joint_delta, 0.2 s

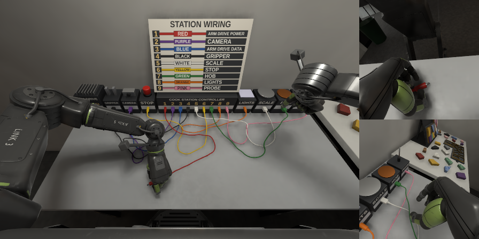R joints 112 69 -117 116 -126 93 -42, 476 -419 1026, 34 3 -94, 9 -100 0, 15, tips 15 25 124, 15 68 126, 6 43 74, -10 40 66, -21 39 60. L joints 83 25 -120 104 -62 67 97, 250 104 830, -13 26 -96, 89 45 0, 11, tips 18 -29 106, 18 -65 108, 6 -44 74, -10 -40 66, -22 -39 60. Torso joints 451. Base. Head 0 51. Camera 99 -2 1413, 62 0 -78, 0 -100 0

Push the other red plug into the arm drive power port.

R500500500500500500500501t500500500i500500500m500500500r500500499l501500500 L487495495488492493494500t500500500i500500500m500500499r500500499l500500500 B500500500
